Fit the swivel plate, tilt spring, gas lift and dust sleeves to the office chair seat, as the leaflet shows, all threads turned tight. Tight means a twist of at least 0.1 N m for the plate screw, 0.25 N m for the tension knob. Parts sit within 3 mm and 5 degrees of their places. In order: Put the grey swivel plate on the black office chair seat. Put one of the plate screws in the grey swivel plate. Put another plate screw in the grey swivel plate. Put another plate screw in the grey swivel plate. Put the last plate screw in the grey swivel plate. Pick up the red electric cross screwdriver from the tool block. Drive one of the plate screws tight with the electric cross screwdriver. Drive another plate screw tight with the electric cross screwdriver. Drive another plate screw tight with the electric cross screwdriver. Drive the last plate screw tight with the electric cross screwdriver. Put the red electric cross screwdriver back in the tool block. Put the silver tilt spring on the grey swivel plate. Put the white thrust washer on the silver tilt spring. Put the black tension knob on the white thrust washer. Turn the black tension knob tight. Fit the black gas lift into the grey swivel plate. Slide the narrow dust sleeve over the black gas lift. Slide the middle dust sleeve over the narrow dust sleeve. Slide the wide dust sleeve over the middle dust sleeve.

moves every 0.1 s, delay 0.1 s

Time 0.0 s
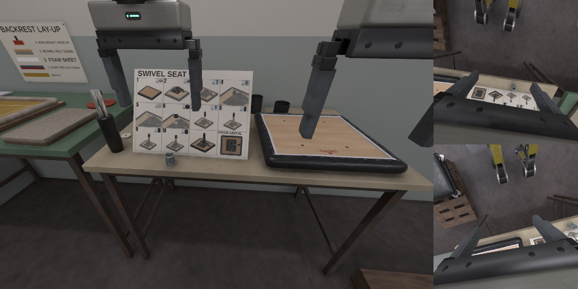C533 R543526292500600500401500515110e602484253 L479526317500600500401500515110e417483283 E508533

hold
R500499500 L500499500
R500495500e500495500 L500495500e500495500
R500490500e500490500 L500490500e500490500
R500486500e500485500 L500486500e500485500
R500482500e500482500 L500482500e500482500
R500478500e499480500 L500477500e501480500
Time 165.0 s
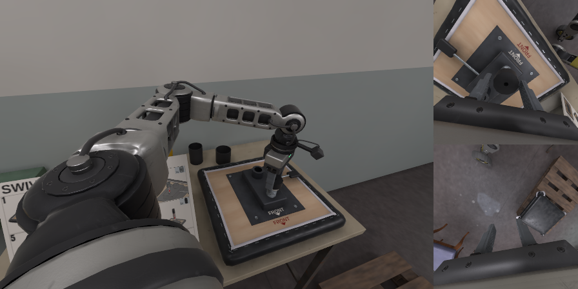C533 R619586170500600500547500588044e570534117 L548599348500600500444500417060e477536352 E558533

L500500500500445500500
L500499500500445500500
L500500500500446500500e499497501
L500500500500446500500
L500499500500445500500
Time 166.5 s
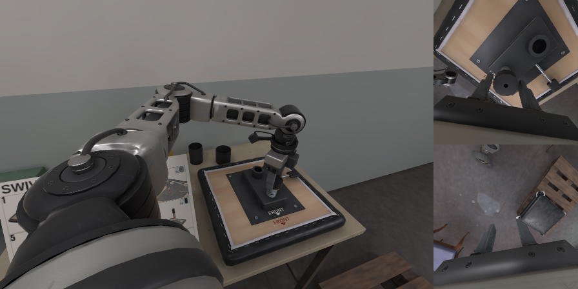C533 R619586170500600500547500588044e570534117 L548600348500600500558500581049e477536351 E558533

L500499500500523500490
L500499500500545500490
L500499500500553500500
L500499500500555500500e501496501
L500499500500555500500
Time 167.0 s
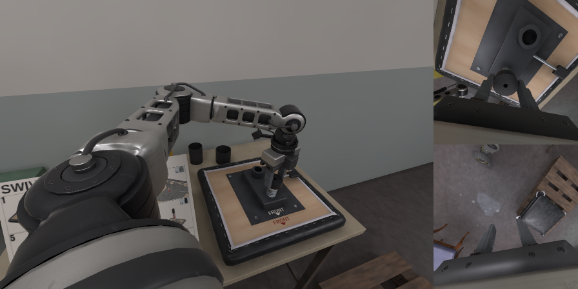C533 R619586170500600500547500588044e570534117 L548600348500600500589500545048e477537351 E558533

L499499500500555500500
L499499500500555500500
L499499500500555500500
L499499500500555500500
L498499500500555500500
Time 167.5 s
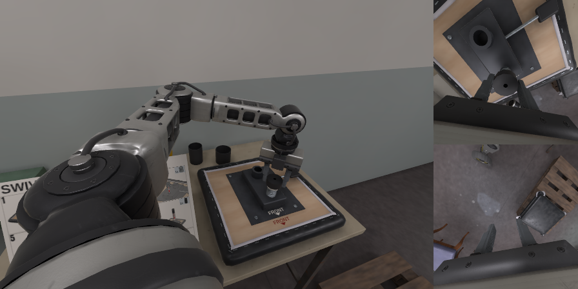C533 R619586170500600500547500588044e570534117 L549600348500600500584500445048e477536351 E558533

L498499500500555500500e499496501
L498499500500555500500
L498499500500555500500
L498499501500555500500
L498499501500555500500
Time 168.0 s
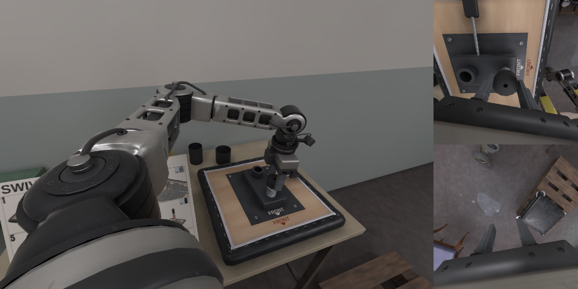C533 R619586170500600500547500588044e570534117 L549600347500600500494500400048e477536351 E558533

L498499501500554500500
L498499501500554500500
L498499502500555500500e498496501
L498499502500555500500
L498499502500555500500
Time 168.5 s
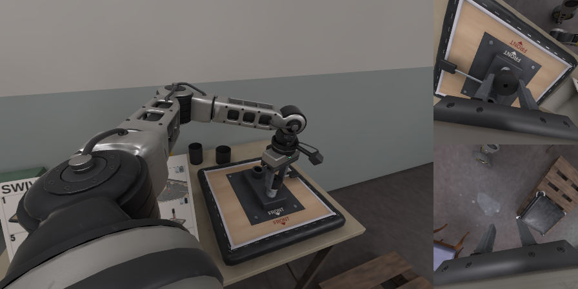C533 R619586170500600500547500588044e570534117 L549600347500600500411500455048e477536352 E558533

L499499502500555500500
L499499502500555500500
L499499502500554500500
L499498502500554500500
L500498502500555500500e499496501
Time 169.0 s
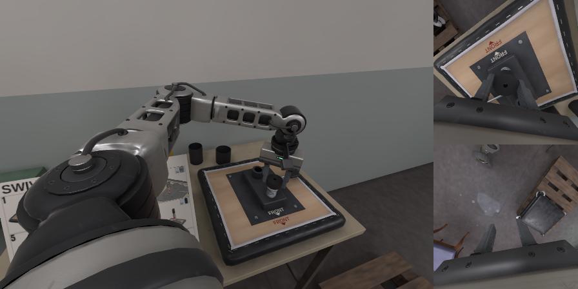C533 R619586170500600500547500588044e570534117 L548600347500600500416500554048e477536352 E558533

L500498502500551500500
L500498502500532500500
hold
hold
hold
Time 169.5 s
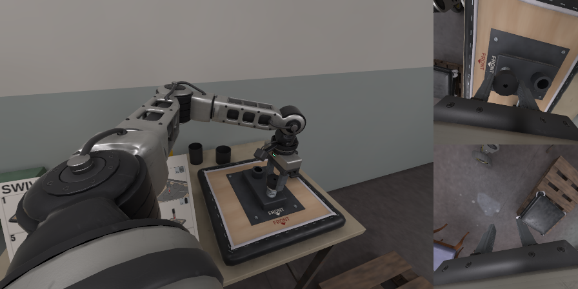C533 R619586170500600500547500588044e570534117 L548600347500600500471500596048e477536352 E558533

L500498501500499500512
L500498501500494500500
L500498501500475500500
L500500500500456500500
L500501500500448500500
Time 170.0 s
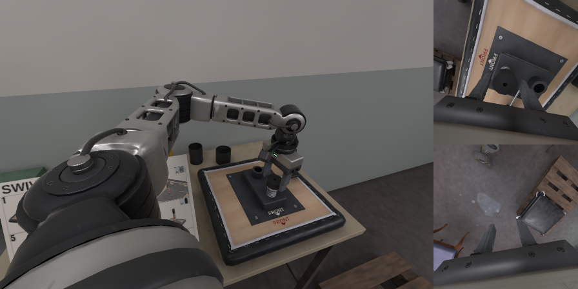C533 R619586170500600500547500588044e570534117 L548599348500600500448500585060e477536352 E558533

L500500500500447500500
L500500500500446500500e500497501
L500500500500446500500
L501500500500446499500
L500501500500446500500
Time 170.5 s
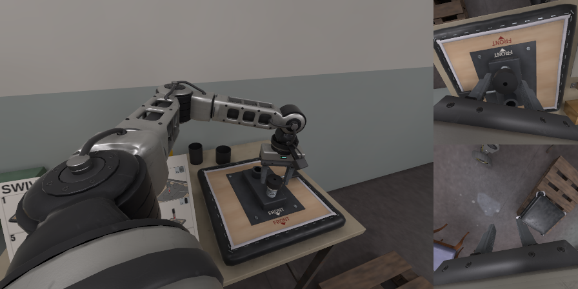C533 R619586170500600500547500588044e570534117 L548599348500600500400500500060e477536352 E558533

L499500500500447500500
L500499500500447500500
L500500500500446500500e500497501
L500500500500446500500
L501500500500447500500
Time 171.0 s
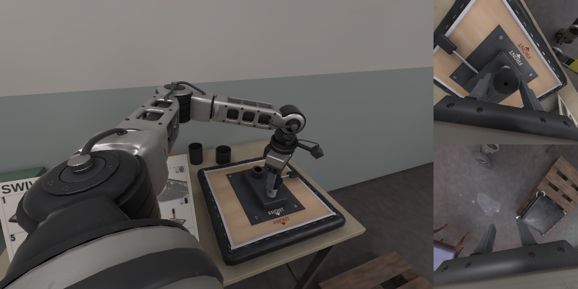C533 R619586170500600500547500588044e570534117 L548600348500600500448500415060e477536352 E558533

L500500500500447500500
L500500500500446500500
L500500500500446500500
L500500500501446500500e500497501
L500500500501447500500
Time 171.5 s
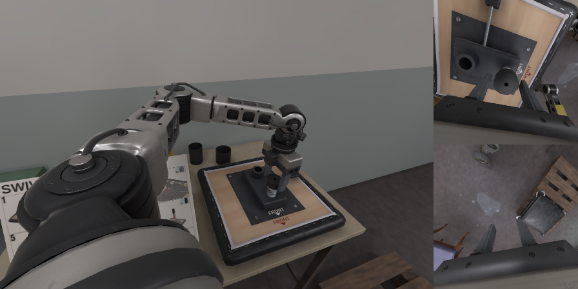C533 R619586170500600500547500588044e570534117 L548599348500600500546500411060e477537352 E558533

L500499500500447500500
L500500500499446500500
L500501500500446500500
L500500500500450500460
L500500500500470500460
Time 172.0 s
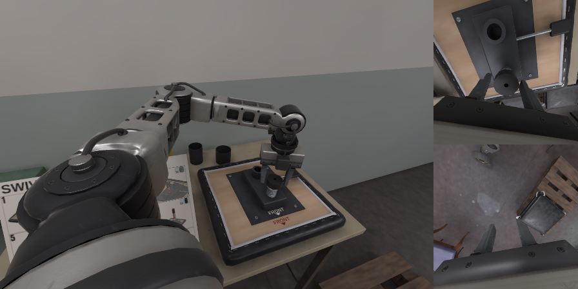C533 R619586170500600500547500588044e570534117 L548600348500600500600500492060e477536352 E558533

L500500500500495500460
L499500500500523500490e502498500
L499500500500543500490
L499500500500551500490
L499500500500553500500
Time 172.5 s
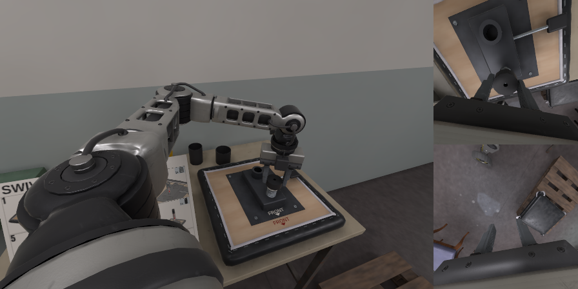C533 R619586170500600500547500588044e570534117 L548600348500600500594500466049e477537351 E558533

L499500500500554500500e501497501
L499500500500554500500
L499500500500553500500
L498500500500553500500
L498500501500553500500
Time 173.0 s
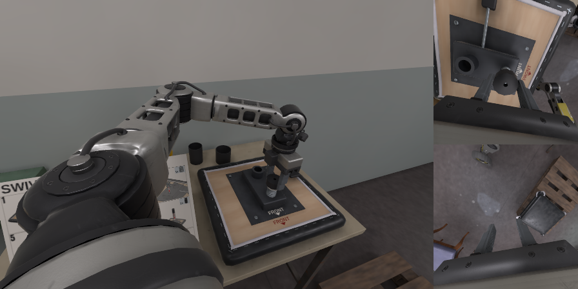C533 R619586170500600500547500588044e570534117 L549599348500600500522500403049e477536351 E558533

L498500501500553500500
L498500501500553500500e499496501
L498500501500553500500
L498500501500554500500
L498500502500554500500
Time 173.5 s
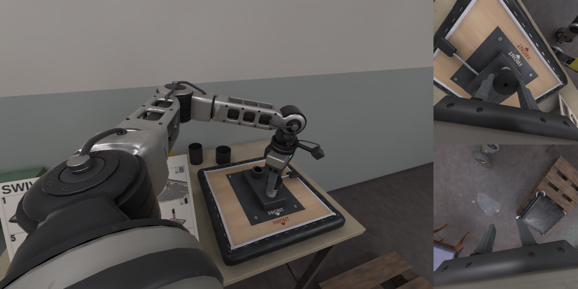C533 R619586170500600500547500588044e570534117 L549600347500600500430500429049e477536352 E558533

L499500502500553500500
L499500502500553500500
L499500502500553500500
L499500502500551500500
L499500502500541500500e498496501
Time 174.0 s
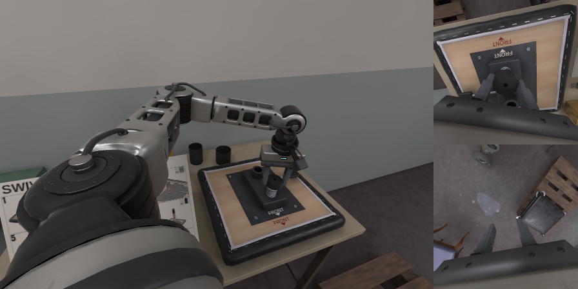C533 R619586170500600500547500588044e570534117 L548600347500600500402500520049e477536352 E558533

L499499502500530500500
L500499502500525500500
L500499502500524500500
L500499502500524500500
L500499502500525499500
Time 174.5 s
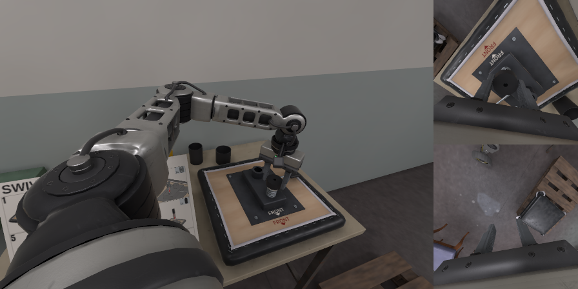C533 R619586170500600500547500588044e570534117 L548600347500600500426500568049e477536352 E558533

L500499502500526499500
L499499501500525500500
L499499500500519500500
L498499500500513500500
L498499500500511500500
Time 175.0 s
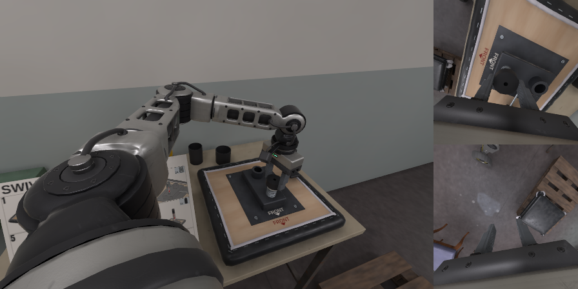C533 R619586170500600500547500588044e570534117 L549600348500600500456500590048e477536352 E558533

L498499501500511500500
L500500500500498500500
hold
L500500500500496500500
hold
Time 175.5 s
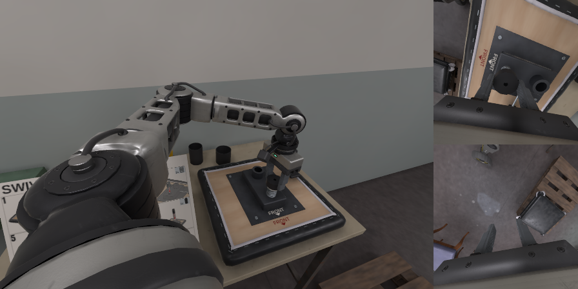C533 R619586170500600500547500588044e570534117 L549600348500600500460501592048e477536352 E558533

hold
L500500500500497500517
hold
hold
hold
hold
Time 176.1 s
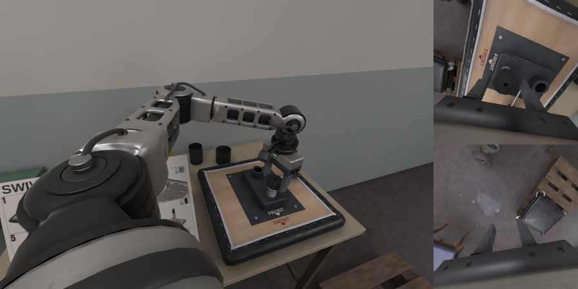C533 R619586170500600500547500588044e570534117 L549600348500600500458500591065e477536352 E558533

hold
L500488500
L499475500
L494466499
L487462498
L483458498
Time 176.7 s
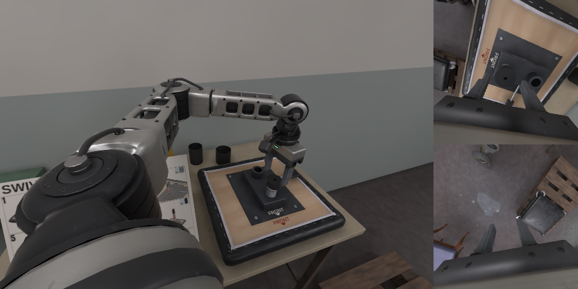C533 R619586170500600500547500588044e570534117 L547591347501600500458501591065e475534352 E558533

L482455497
L483454497
L484457497
L487466497e493488498
L491476499
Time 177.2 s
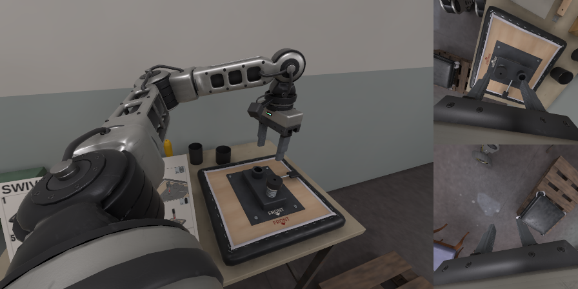C533 R619586170500600500547500588044e570534117 L538566346501600500458501591065e468528351 E558533

L495487500
hold
hold
hold
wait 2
L501501500
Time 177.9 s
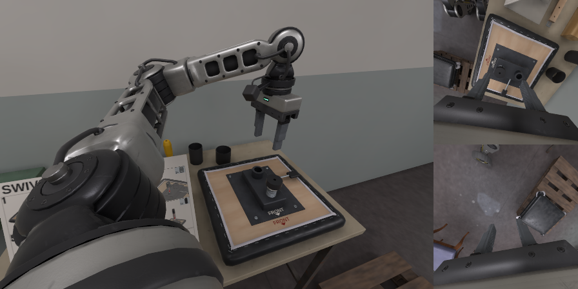C533 R619586170500600500547500588044e570534117 L536560346500600500458500591065e466525350 E558533

hold
hold
hold
B498500501
B493500504
B484500507
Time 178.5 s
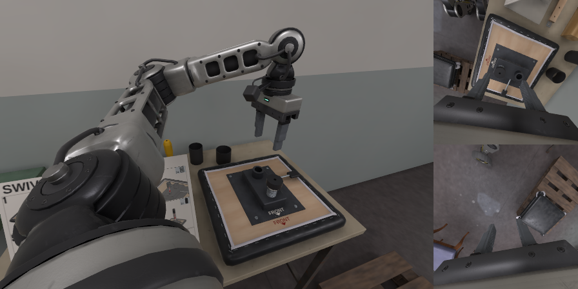C533 R619586170500600500547500588044e570534117 L536560346500600500458500591065e467525351 E558533

B476500511
B468500516
B460499520
B454499522
B448499525
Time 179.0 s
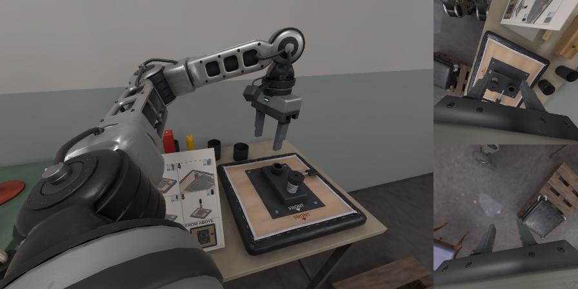C533 R619586170500600500547500588044e571534118 L536560346500600500458501591065e470525352 E558533

B443498527
R500500501 L499500500 B439498530
R500500500 B436498531
B433498533
B431498533
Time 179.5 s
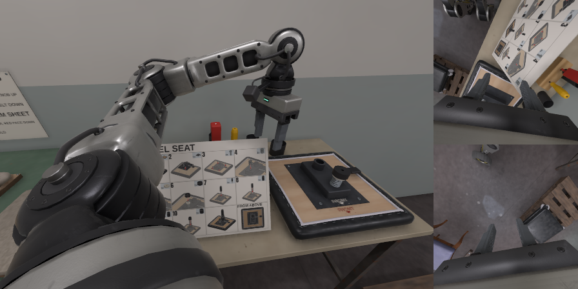C533 R619586170500600500547500588044e572534118 L536560346500600500458501591065e471526353 E558533

B430498534
B431498534
B433498533
B436498531
B439498530
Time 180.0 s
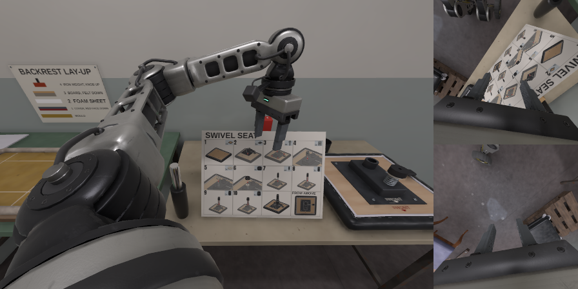C533 R620586170500600500547500588044e572534118 L536560346501600500458501591065e471526353 E558533

B443498528
B448499525
B454499522
B461500519
B468500516
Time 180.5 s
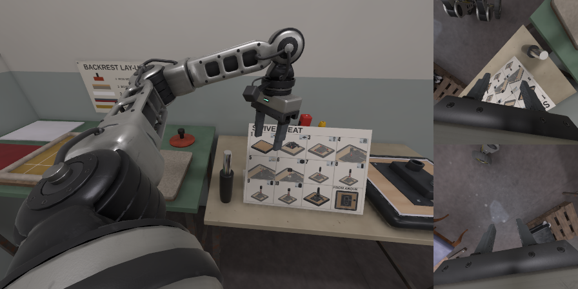C533 R620586170500600500547500588044e571534118 L536560346501600500458501591065e470526352 E558533

R500500500 B476500512
L501500500 B484500508
B492500504
B501500503
B512500507
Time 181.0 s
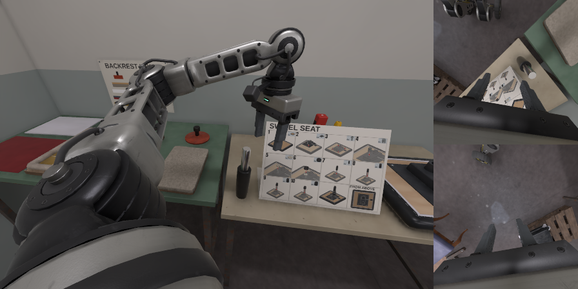C533 R619586170500600500547500588044e570534117 L536560346501600500458501591065e467526351 E558533

B523500515
B534500522
B544501528
R501501501 B552502534
B558502538
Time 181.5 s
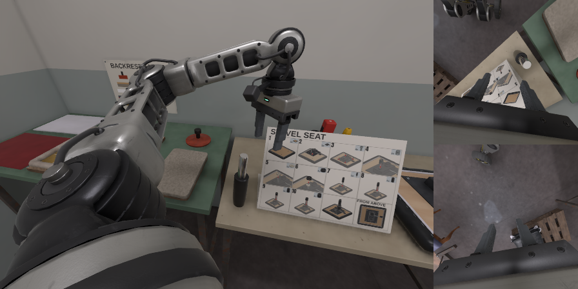C533 R619586170500600500547500588044e566534115 L536560346501600500458500591065e466526350 E558533

R501500501 L500501501 B562502540
B564503542
B564503542
L499500501 B562502540
B558502537
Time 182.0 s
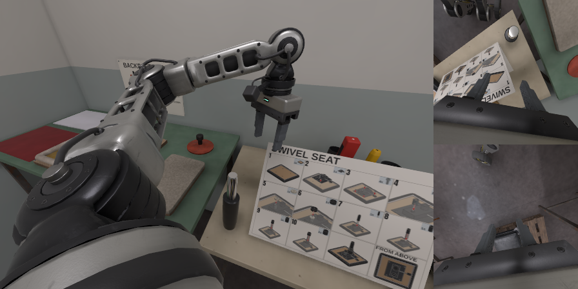C533 R620586170500600500547500588044e565534114 L536560346500600500458501591065e465526349 E558533

B551502533
B543501528
B533501522
L500499499 B523500515
R498499499 B511500508
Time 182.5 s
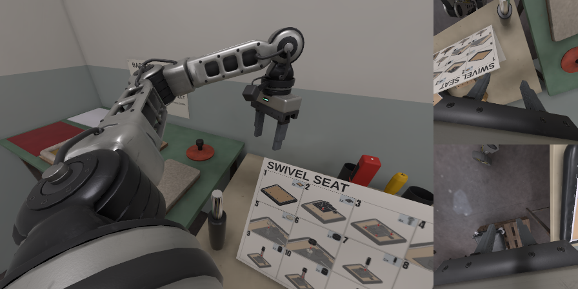C533 R619586170500600500547500588044e568534116 L535560346500600500458501591065e466526350 E558533

hold
R499500498
R500500499 L500500499
hold
hold
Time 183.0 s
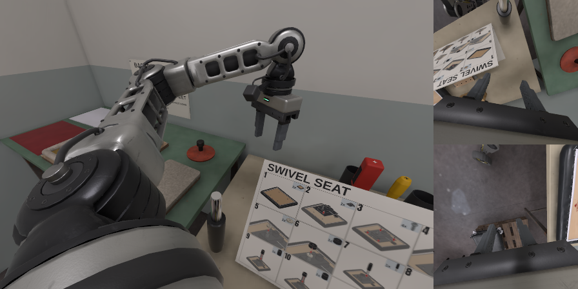C533 R619586170500600500547500588044e570534117 L536560346500600500458500591065e467526350 E558533

hold
E497501
E479504
E449510
E417516
E393520
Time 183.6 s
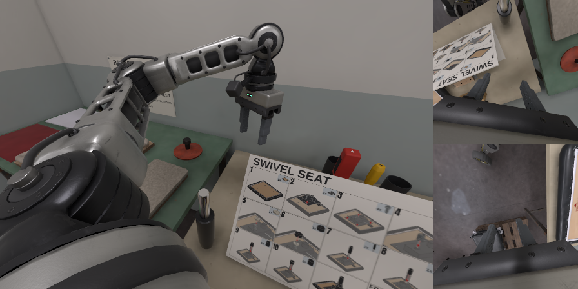C534 R626585185500600500536500593044e583534127 L521559349500600500447500585065e452525345 E551534

E385521
E395519
E423514
hold
hold
